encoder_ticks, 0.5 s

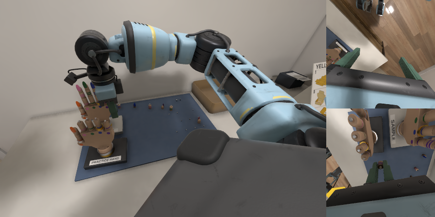R joints 132 46 -93 101 -80 95 -2, 515 -234 186, 0 0 -100, 84 -54 0, 15. L joints 143 40 -63 119 130 -115 93, 322 173 366, 0 0 -100, 0 100 0, 110. Torso joints 377. Base. Head -52 40. Camera 176 -67 489, 47 -61 -64, -79 -61 0
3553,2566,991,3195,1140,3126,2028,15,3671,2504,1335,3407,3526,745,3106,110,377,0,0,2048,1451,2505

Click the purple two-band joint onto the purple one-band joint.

3609,2501,1011,3187,1200,3161,2190,0,3668,2500,1344,3405,3526,740,3110,110,376,0,0,2048,1451,2504
